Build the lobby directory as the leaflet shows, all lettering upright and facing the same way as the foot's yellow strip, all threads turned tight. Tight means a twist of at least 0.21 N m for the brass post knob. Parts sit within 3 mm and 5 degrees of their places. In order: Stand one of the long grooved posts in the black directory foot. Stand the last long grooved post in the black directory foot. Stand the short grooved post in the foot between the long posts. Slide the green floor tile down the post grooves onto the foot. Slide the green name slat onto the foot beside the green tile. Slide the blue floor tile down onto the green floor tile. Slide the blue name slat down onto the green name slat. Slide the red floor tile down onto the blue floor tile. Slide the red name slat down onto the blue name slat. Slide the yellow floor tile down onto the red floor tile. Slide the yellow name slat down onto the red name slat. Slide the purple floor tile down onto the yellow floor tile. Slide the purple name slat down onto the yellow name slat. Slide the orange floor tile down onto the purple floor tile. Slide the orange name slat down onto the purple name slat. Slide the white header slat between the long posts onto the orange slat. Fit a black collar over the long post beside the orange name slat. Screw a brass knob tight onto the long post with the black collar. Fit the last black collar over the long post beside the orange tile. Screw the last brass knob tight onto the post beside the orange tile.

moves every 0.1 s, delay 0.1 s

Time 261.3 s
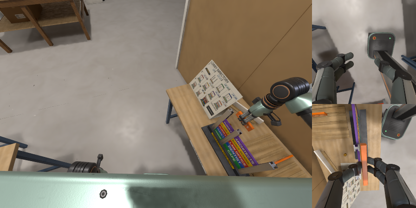C556 R610637317500600500404500471006t500489645i512512646m488512646e630587241 L437675259497600500600503494049t500534646i512468646m488468646e433605181

R498506498500499500500
R496513498
R496513498500499500500
R498510498
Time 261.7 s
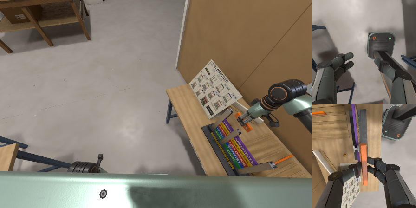C556 R609640317500600500405500470006t500489645i512512646m488512646e628590240 L437675260497600500600503494049t500534646i512468646m488468646e433605181

R499506498
hold
hold
hold
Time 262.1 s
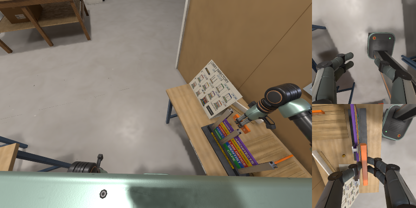C556 R609643317500600500405500469006t500489645i512512646m488512646e627592240 L437675260497600500600503494049t500534646i512468646m488468646e433605181

hold
hold
R499498500
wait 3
R506503514500499501500
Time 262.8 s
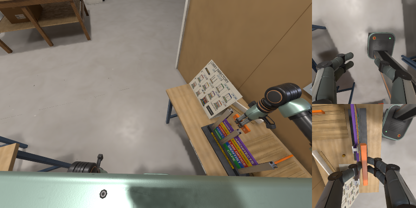C556 R609643317500600500405500469006t500489645i512512646m488512646e627592240 L437675260497600500600503494049t500534646i512468646m488468646e433605181

R512507527499499503500
R511507528499499503500
R509505522499499502500
R505504511
